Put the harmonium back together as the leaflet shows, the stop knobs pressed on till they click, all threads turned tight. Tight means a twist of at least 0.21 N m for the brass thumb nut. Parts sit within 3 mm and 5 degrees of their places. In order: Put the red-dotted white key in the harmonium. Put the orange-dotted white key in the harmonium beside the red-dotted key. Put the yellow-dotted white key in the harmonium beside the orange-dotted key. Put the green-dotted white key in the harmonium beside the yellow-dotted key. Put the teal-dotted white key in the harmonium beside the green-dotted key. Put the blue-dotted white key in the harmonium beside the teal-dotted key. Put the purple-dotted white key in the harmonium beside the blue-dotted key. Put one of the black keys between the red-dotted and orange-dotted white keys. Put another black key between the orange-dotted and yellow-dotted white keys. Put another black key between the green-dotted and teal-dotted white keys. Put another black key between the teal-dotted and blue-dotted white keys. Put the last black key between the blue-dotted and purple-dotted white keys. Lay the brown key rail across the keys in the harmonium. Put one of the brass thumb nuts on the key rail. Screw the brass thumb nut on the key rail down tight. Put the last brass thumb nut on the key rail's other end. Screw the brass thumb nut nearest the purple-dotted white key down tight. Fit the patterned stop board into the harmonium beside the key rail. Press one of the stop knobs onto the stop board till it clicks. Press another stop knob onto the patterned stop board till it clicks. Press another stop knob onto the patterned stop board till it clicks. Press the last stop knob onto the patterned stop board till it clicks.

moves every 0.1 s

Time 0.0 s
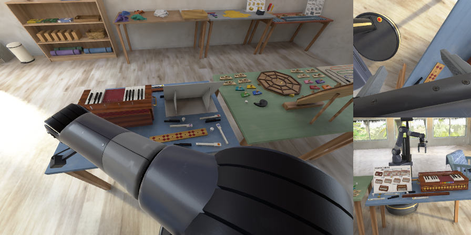C551 R448612287500600500421500562110e519530248

R501499500
B501502502
B504506506
R501500500 B508513511
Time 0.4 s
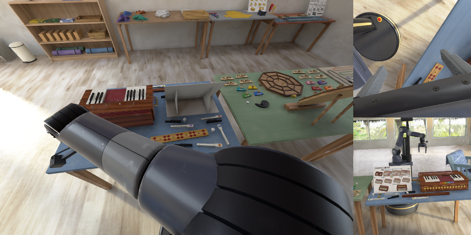C551 R448612288500600500421500562110e519530247

B511519517
B515526523
B518532528
B521538533
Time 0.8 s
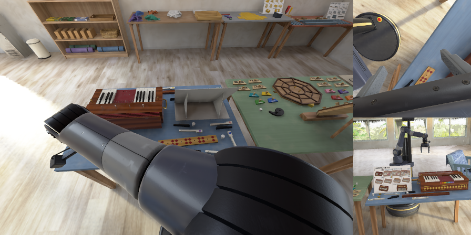C551 R448612287500600500421500562110e520530246

B523542537
B526547542
B528551545
B530555548
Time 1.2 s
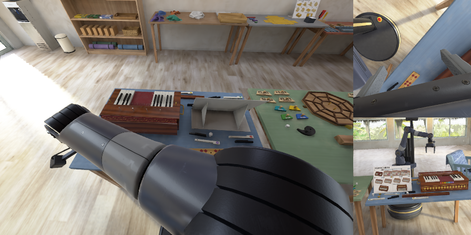C551 R448612288500600500421500562110e521530245

B532558551
B533561553
B534563556
B534563556
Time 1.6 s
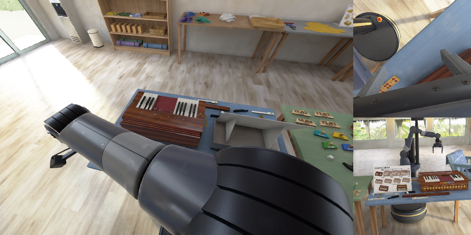C551 R448612287500600500421500562110e521530244

B534563555
B534563555
B533563555
B532559552
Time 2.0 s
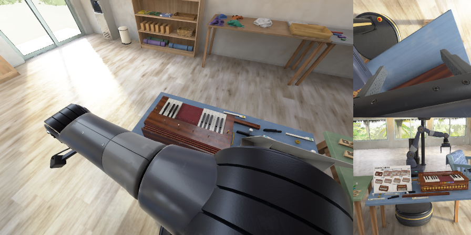C551 R448612287500600500421500562110e521530244

B531556550
B530554548
B527550543
B525545539
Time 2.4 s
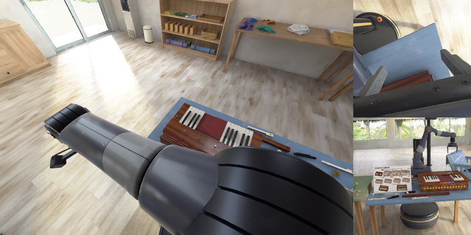C551 R448612287500600500421500562110e521530245

B522540535
B519535531
B516529526
B513523521
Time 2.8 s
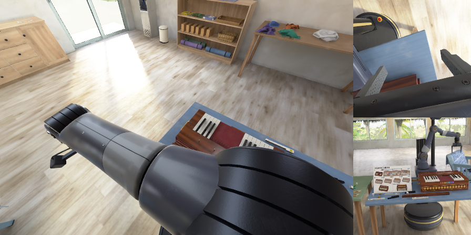C551 R448612287500600500421500562110e520530246

B510516514
B506510509
hold
hold
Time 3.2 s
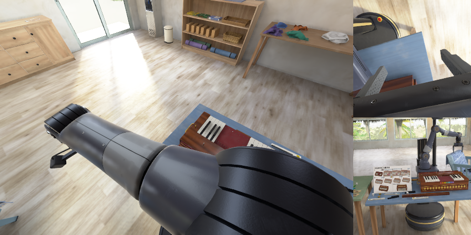C551 R448612287500600500421500562110e520530247

hold
hold
R501498500
R505491499500503500500
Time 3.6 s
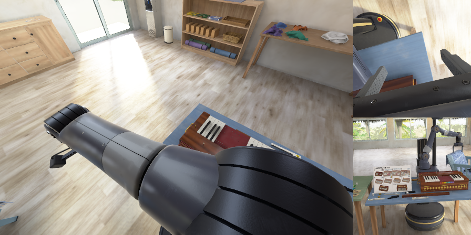C551 R448611287500600500421500562110e520530247

R509484499500507500500
R513478498500511500500
R517472498500515499500
R523463497501521499500
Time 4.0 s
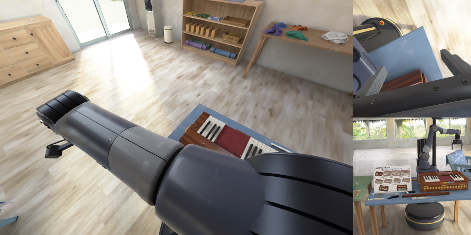C551 R454600287501600500435501576110e525527245

R529455496501526499500
R535452496501529499500
R541452497501531498500
R548458499501532498500
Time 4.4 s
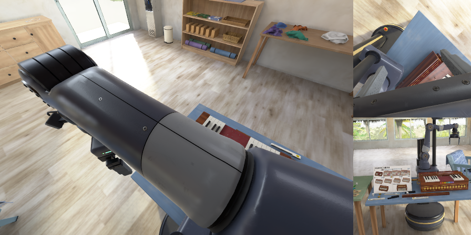C551 R469580286503600501474500597110e537523239

R554468500501530498500
R560478502501527497500
R564487503502524497500
R565494505502523497500
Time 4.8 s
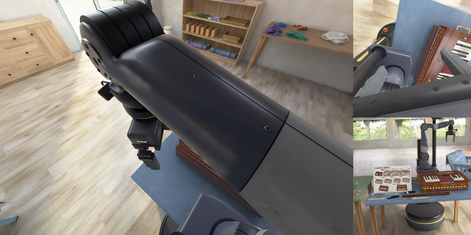C551 R495572287506600501514498599110e551522229

R565498505502521497500
R564500506502520497500
R565501506502520497500
R565501506503520497500
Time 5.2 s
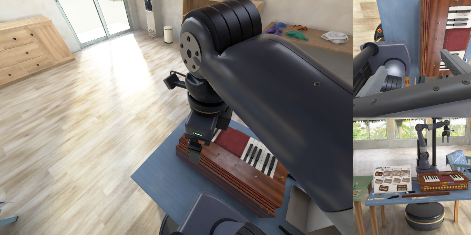C551 R522572290509600502544494590110e559523217

R566500506503520497500
R566500505503520497500
R565501506503520497500
R566501506503521497500
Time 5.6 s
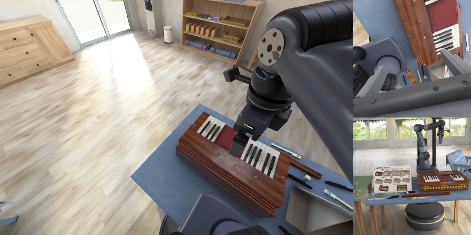C551 R550572292513599503569489572110e555525208

R566500507504520497500
R565500505504520497500
R565500504504520497500
R566500500504521497500
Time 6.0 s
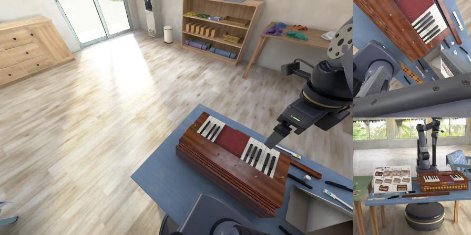C551 R578572294516599504587484547110e547524210

R565501496504522497500
R565501491505523497500
R564500486505523497500
R563500481506523497500
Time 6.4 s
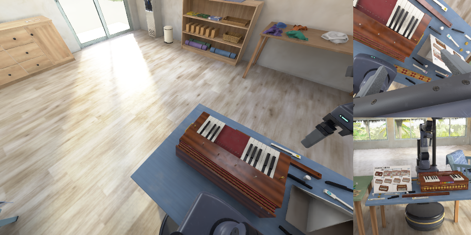C551 R605572289520598505597480513110e543523218

R564500478506524497500
R562500477506524497500
R562501476506524497500
R561501475506523497500
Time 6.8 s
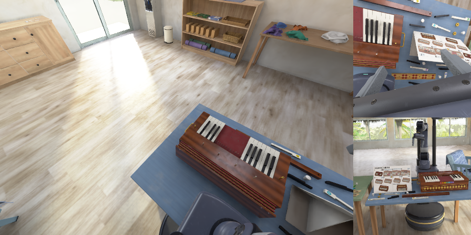C551 R631572279524597506594478475110e547522226

R560500476506523498500
R559500477507523498500
R557501478506521498500
R548501481505518498500
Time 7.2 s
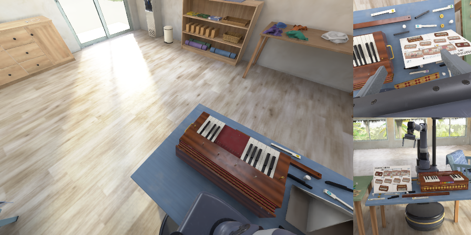C551 R655572269528596507581480444110e559522233

R538501485504515498500
R531500488504512498500
R528501489504510499500
R526501489504510499500
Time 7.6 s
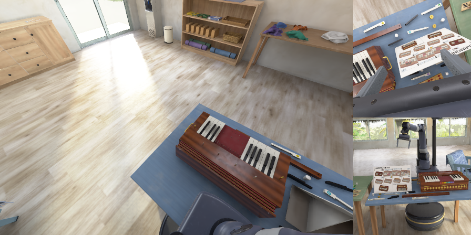C551 R668572264530595507569483430110e569524235

R526501489503510499500
R526501489503511499500
R525502490504510499500
R521504492504509499500
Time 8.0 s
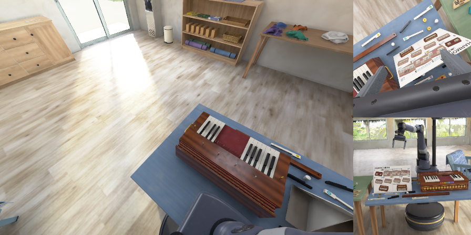C551 R679573260532594508557487419110e577526236

R516506494503508500500
R509504497502505500500
hold
R499500500
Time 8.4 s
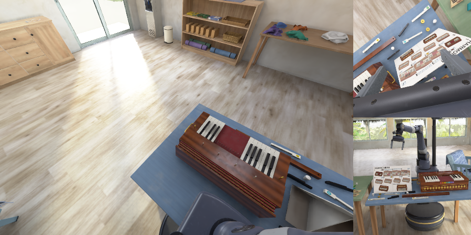C551 R683574259533594508552489415110e581527236

hold
R500499500
R502495499500499499500
R506493497501497499500
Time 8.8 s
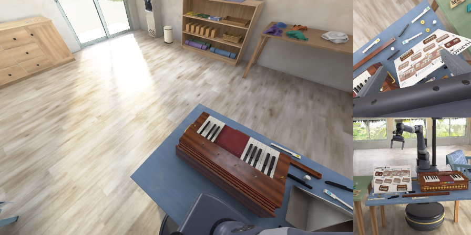C551 R683573259534594509553489416110e581527236

R511494496502495498500
R516497496503494497500
R518498496504494497500
R518499496504494497500
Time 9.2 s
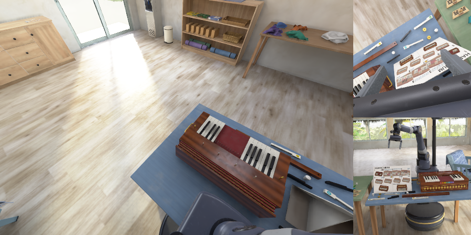C551 R691572257536592516560491420110e586529235

R519499496503494497500
R519499495503494497500
R519500495503493496500
R518501496503493496500
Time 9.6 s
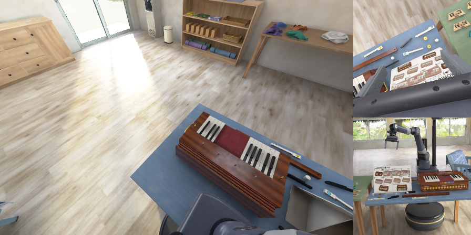C551 R699572255538589524567491426110e592532234

R516503497503494497500
R512504497502495497500
R507503497
hold
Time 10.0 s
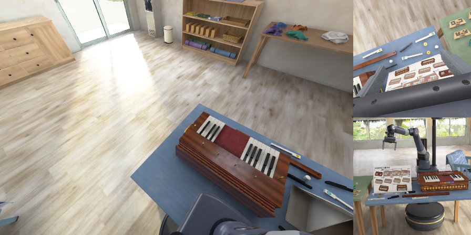C551 R704574254539588528571491430110e597534232

hold
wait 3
R498499501
hold
hold
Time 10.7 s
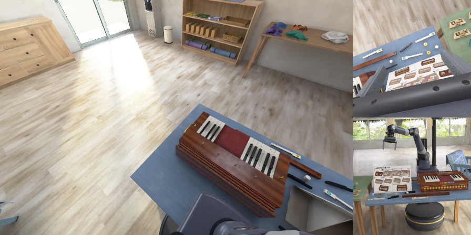C551 R703573254540587528571490430110e596534232

hold
R497492498500499500460
R494485495499498500460
R492487487497496500460
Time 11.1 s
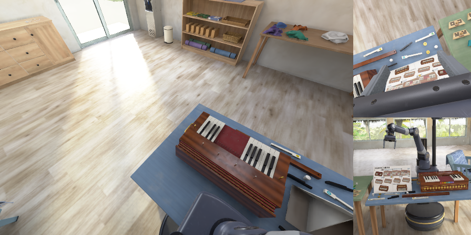C551 R702570253539588528572490432093e596534232

R491493480494494501460
R491497476493493502460
R491499475493493503460
R490500469491492504460
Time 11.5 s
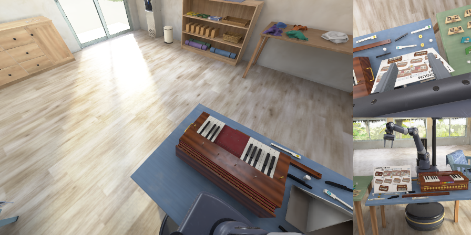C551 R698569242533592522579486441057e596534230

R487500462489490504462
R483501453488487506500
R480501445486485508500
R480501442486484509500
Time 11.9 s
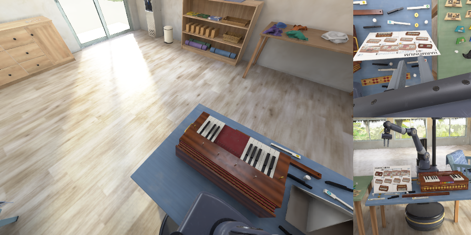C551 R691569221521597510591484461024e597535225

R481502443486484509500
R483506450488484508500
R485513459490484508500
R490525471492484506500
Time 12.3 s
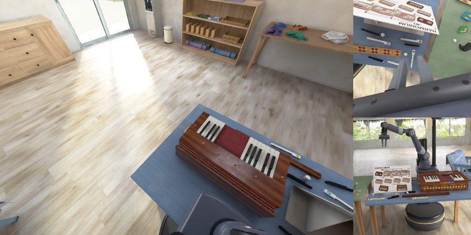C551 R685573201509600498599491487024e599536220

R495537484495485503500
R498545495497485502500
R499551499498484501500
R500554501499483501500
